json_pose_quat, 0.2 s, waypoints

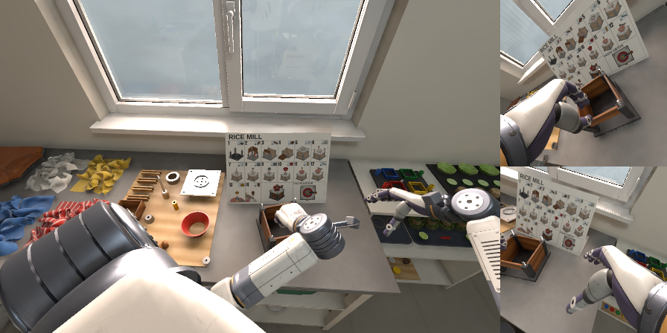R 639 22 203, -31 30 -90, 70 72 0, 96, tips 15 -12 123, 21 106 124, 4 106 125, -13 107 122, -28 104 102. L 453 202 157, 4 12 -99, -53 -84 -13, 19, tips 15 -30 124, 24 -64 125, 6 -64 125, -10 -41 66, -21 -39 59. Base. Camera 108 57 754, 53 49 -69, 68 -74 0
{"right": {"position": [0.639, 0.022, 0.203], "rotation": [0.207, -0.366, -0.903, -0.083], "gripper": 0.096, "thumb": [0.015, -0.012, 0.123], "index": [0.021, 0.106, 0.124], "middle": [0.004, 0.106, 0.125], "ring": [-0.013, 0.107, 0.122], "little": [-0.028, 0.104, 0.102]}, "left": {"position": [0.453, 0.202, 0.157], "rotation": [0.065, -0.959, 0.275, -0.005], "gripper": 0.019, "thumb": [0.015, -0.030, 0.124], "index": [0.024, -0.064, 0.125], "middle": [0.006, -0.064, 0.125], "ring": [-0.010, -0.041, 0.066], "little": [-0.021, -0.039, 0.059]}, "base": [0.000, 0.000, 0.000]}

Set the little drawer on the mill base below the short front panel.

{"right": {"position": [0.640, 0.022, 0.202], "rotation": [0.208, -0.366, -0.903, -0.083]}, "left": {"position": [0.455, 0.201, 0.156], "rotation": [0.065, -0.959, 0.275, -0.004], "thumb": [0.015, -0.031, 0.124], "index": [0.024, -0.065, 0.125], "ring": [-0.010, -0.040, 0.066], "little": [-0.021, -0.039, 0.058]}, "base": [0.016, -0.019, 0.069]}
